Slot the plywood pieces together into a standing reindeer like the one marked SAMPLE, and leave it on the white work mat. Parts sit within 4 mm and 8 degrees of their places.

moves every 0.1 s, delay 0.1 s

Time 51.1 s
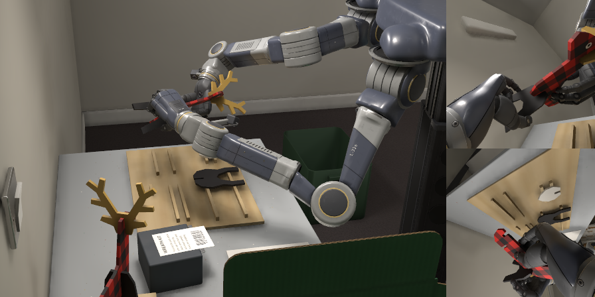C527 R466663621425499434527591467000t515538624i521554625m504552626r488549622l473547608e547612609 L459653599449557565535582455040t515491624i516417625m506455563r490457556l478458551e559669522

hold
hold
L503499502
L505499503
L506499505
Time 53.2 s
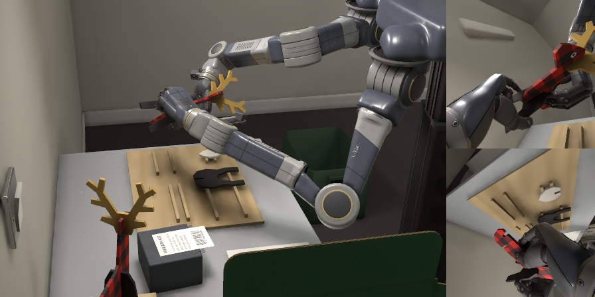C527 R465663621425499434527591468000t515538624i521554625m504552626r487549622l473547608e547612609 L464653603449558564535582455045t515494624i515414626m506455563r490457556l478458551e561670521

Lt500513500i500486500m500502507r500501503l501503504
Lt500509500m500501508r500502507l500501503
Lm500500506r500500504l500501502
Lm500500504r500500504l500500502
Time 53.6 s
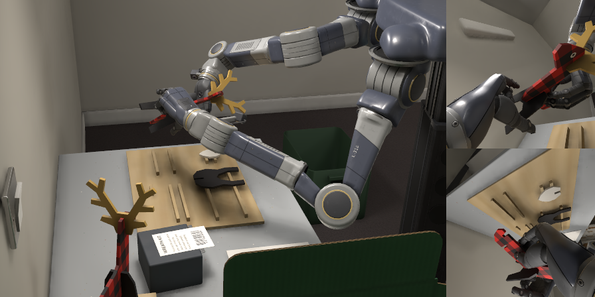C527 R465663621425499434527591468000t515538624i521554625m504552626r487549622l473547608e547612609 L464653603449558564535582455064t515507624i515399625m506456571r490459562l478460555e561670521

L502499500m500500503r500500502
L503497499r500500502l500500502
L506494496e501495492
L509491492r500501501l500500502e503494489
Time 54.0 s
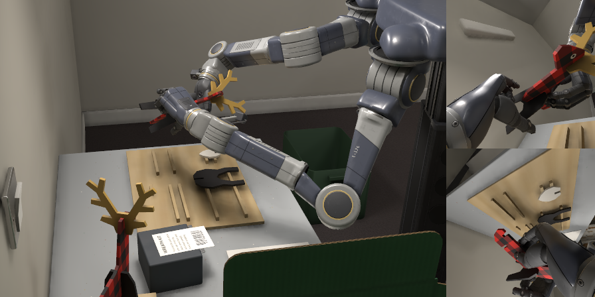C527 R465663621425499434527591468000t515538624i521554625m504552626r487549622l473547608e547612609 L465652602449558564535582455064t515507624i515400625m506457574r490459564l478460557e561670521

L512488487499500499500r500501501e507496489
R501498502501500501500 L515487486498501499500r500501501e508495488
R501495506504500504500 L516489486496502499500l501500501e506491485
R501492509508499507500t501527487r501496498l500499500 L517493488494504497500e504487483
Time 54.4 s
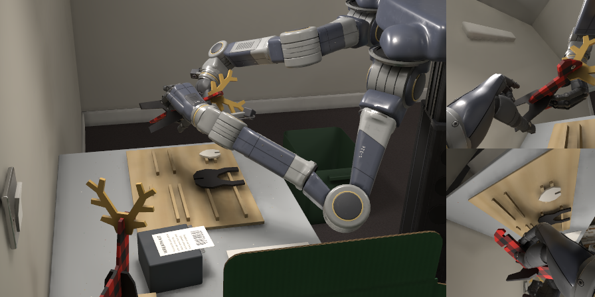C527 R465663621425499434526592469000t515538624i521554625m504552626r487549622l473547608e547612609 L470648596450559563536580453064t515507624i515400625m506456574r490460565l478460558e564668515

R501489513511498511500 L519500492490506495500e499482481
R501486517514498515500 L519506495487508494500e495478481
R501483520517499517500 L518510497485509493500l500501501
R500481521518499518500 L519512499484509492500
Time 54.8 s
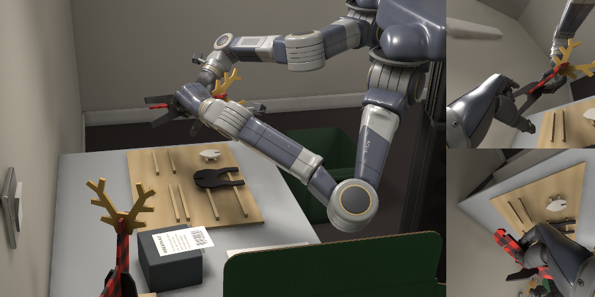C527 R465658627427498432508599488000t515538624i521554625m504552626r487549622l473547608e549613607 L478649592461573556536568437064t515507624i515400625m506456574r490460566l479460559e565660507

R500481522518498518500 L519517501483509492500
R501482522518498518500 L519522503482509492500
R501482522518498518500 L519527505482508491500e484475494
R500482522519498518500 L519532507482508491500e482477497
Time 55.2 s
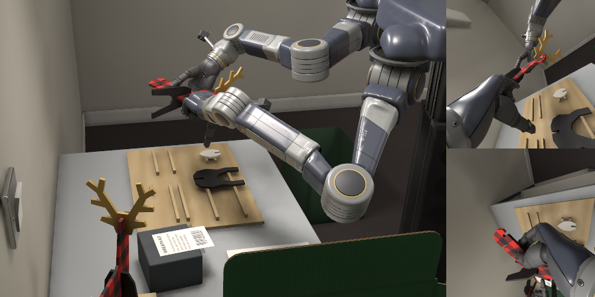C527 R465649638430498428477595520000t515538624i521554625m504552626r487549622l473547608e553620604 L488661592480591536533541415064t515507624i515400625m506456574r490460566l479461560e559647501

R500481521518498518500e501514501 L518536509482508492500e480481502
R501482520517498518500e500514502 L518537509481508492500
R501484519516499516500e499514504 L516534508483507492500
R501486516513499513500 L514528508486505494500
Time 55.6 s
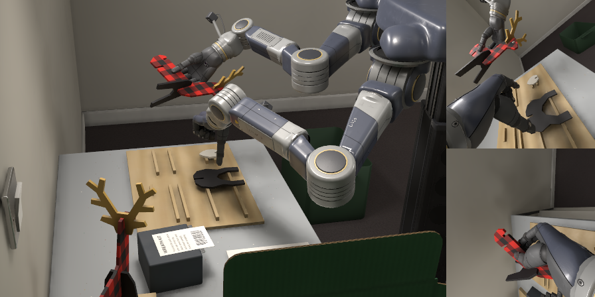C527 R465642645433499426455579541000t515538624i521554625m504552626r487549622l473547608e553625605 L495676594494599514526515405064t515507624i515400625m506456574r490460566l479461560e552641502

R501490512509499510500 L511520506490504496500
R501494508506500506500 L507513503494502497500
R501496504503500503500 L504505502497501499500
L502501501
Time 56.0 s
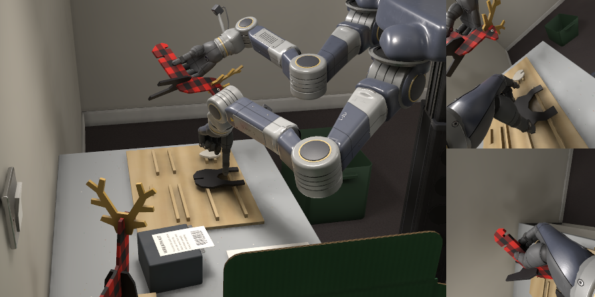C527 R465638649433501425445566550000t515538624i521554625m504552626r487549622l473547608e553630606 L499684595500600500522500402064t515507624i515400625m506456574r490460566l479461560e546638506

hold
L501499501
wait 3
L501499502
hold
hold
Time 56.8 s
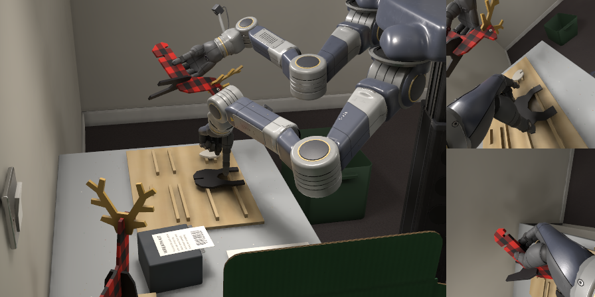C527 R465638649433500425444567550000t515538624i521554625m504552626r487549622l473547608e553630606 L499684595500600500522500402064t515507624i515400625m506456574r490460566l479461560e545638506

hold
Rt500527488r502495498l502499499 L501502500
L500507500
L499512500
L500516500
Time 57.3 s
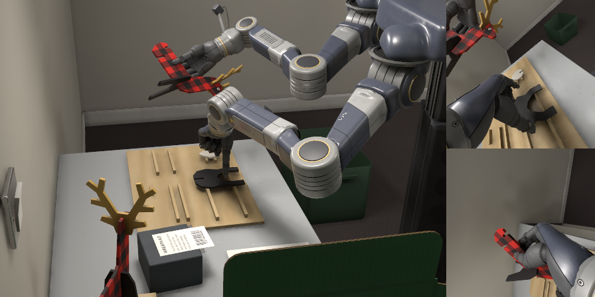C527 R465638649433500425444567550000t515538624i521554625m504552626r488549622l474547608e553630606 L499686595500600500522500402064t515507624i515400625m506456574r490460566l479461560e546638506

L500518500
L501517500
L501512501
L501507501e500501501
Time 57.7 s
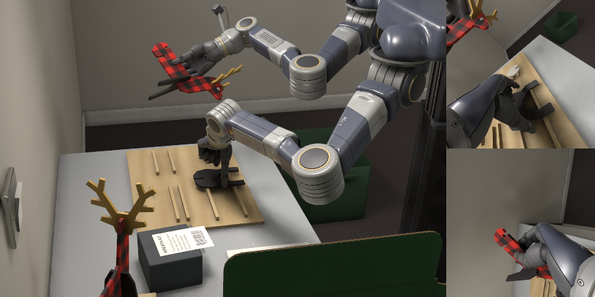C527 R465638649433500425445567550000t515538624i521554625m504552626r488549622l474547608e553630606 L498694595500600500522500402064t515507624i515400625m506456574r490460566l479461560e547644507

L501504501
hold
hold
hold
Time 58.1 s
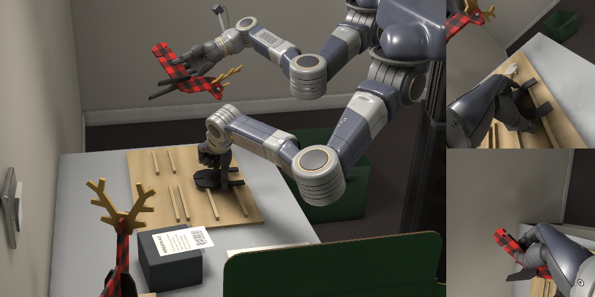C527 R465638649433500425445567550000t515538624i521554625m504552626r488549622l474547608e553630606 L498696595500600500522500402064t515507624i515400625m506456574r490460566l479461560e547643507

Lt500496500i500503500
hold
Lt500496500i500503500
Lt500496500i500504500
Lt500496500i500504500
Rt501527488m500494498l500499500 Lt500496500i500504500
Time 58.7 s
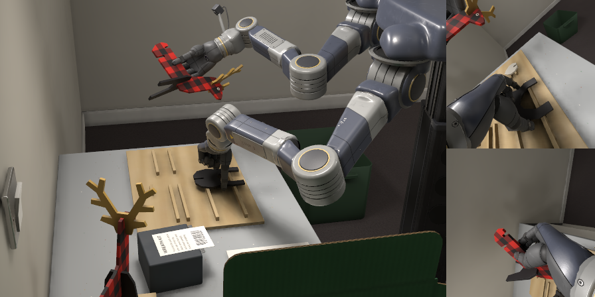C527 R465638649433500425445567550000t515538624i521554625m504552626r488549622l474547608e553630606 L498696595500600500522500402055t515501625i515405626m506456574r490460566l479461560e547643507

Lt500496500i500503500
Lt500501500i500499500
Lt500491501i500509501m500500499r500500499l500499499
Lt501481500i501520500m500500497r500500497l501500497
Lt501473499i501527499
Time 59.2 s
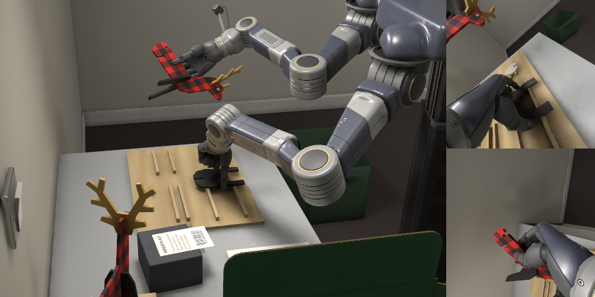C527 R465638649433500425444567550000t515538624i521554625m504552626r488549622l473546608e553630606 L498696595500600500522500402051t515498625i515408626m506456574r490460565l479461559e547643507

Lm500500497r500500497l501500497
Lt501473498i502526498m500500497r500500497l501500497
Lm500500497
Lm500500497r500500497l500500498
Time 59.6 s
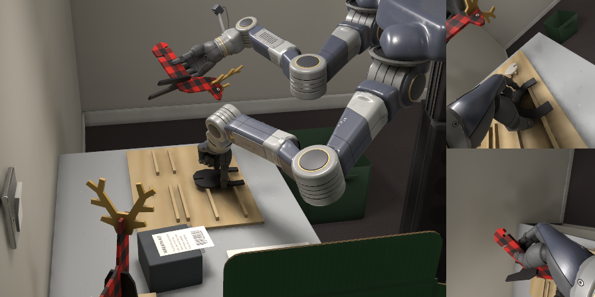C527 R465638649433500425445567550000t515538624i521554625m504552626r488549622l473546608e553630606 L498696595500600500522500402049t515497625i515410626m506456569r490460561l479461555e547643507

hold
Lm500500497r500499497l500500498
hold
Lm500500497l500499498
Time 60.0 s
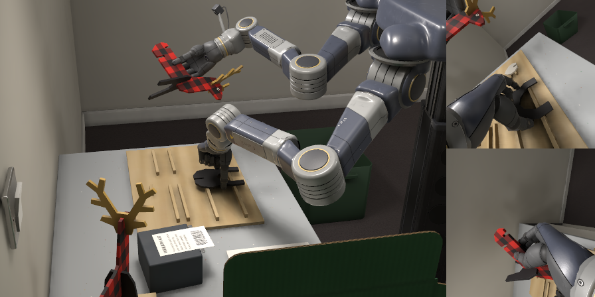C527 R465638649433500425444567550000t515538624i521554625m504552626r488549622l473546608e553630606 L498696595500600500522500402049t515497625i516410626m506456566r491460558l479461553e547643507

Lr499499499
L501497501
L501493501m500499499r499499499l500499499
L502487500500501500500
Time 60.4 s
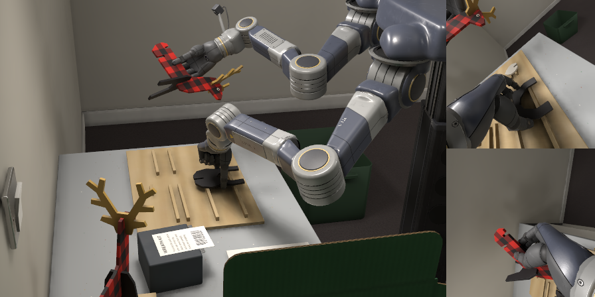C527 R465638649433500425445567550000t515538624i521554625m504552626r488549622l473546608e553630606 L498694595500600500522500402049t515497625i516410626m506456564r490459557l478460552e547643507

R502500500500499501500 L502481499500502500500
R503502496501497504500 L503476498500504501500r500498499l500499500
R504505492503494507500 L505474496501508502500
R506507487505490510500 L508475492501513502500e501490494
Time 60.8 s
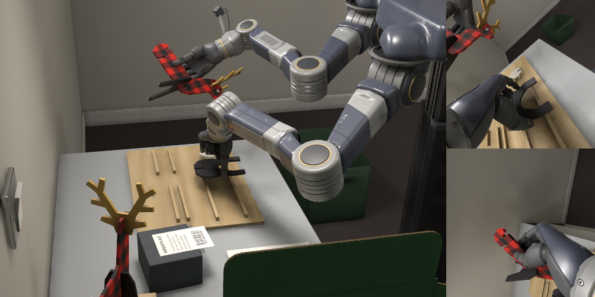C527 R465639648436499423440563549000t515538624i521554625m504552626r488549622l473546608e553631606 L499686594499600501517501401050t515497625i516410626m506455563r490457556l478459551e547640506

R507510483507487514500m501493496l502499499 L510477489501517503500e502491494
R508512479508484516500 L511479487502520504500e503494495
R509512478509483517500 L512481486502522504500
R509512478509483518500m500494497 L512482486501523504500
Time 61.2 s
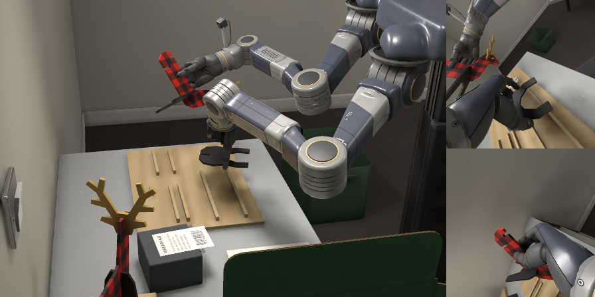C527 R470644637458497409416539538000t515538624i521554625m505552626r488548622l474546608e556643609 L503675588493600505485504401050t515497625i516410626m506455563r490457556l478458551e549636503

R509512477508483518500 L512481486501523504500
R508512477508483518500 L510482486501523504500
R508512477509483518500 L508484486501522505500e497491499
R509511476509483518500 L504488486500521506500e497489498
